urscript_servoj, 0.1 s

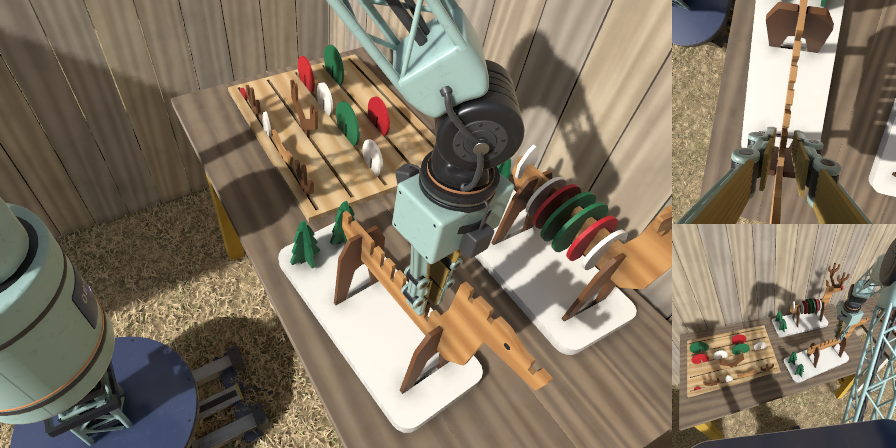R joints 33 35 105 0 40 -128, 655 -407 233, 0 -1 -100, 100 10 0, 24. Torso joints 128. Base. Camera 336 -698 875, 31 57 -76, 89 -46 1
servoj([0.5746, 0.6092, 1.8364, -0.0083, 0.6939, -2.2391])
rq_move(221)
set_torso([0.128])
set_base([0.000, 0.000, 0.0000])

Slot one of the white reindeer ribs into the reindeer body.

servoj([0.5706, 0.5833, 1.8187, -0.0077, 0.7423, -2.2357])
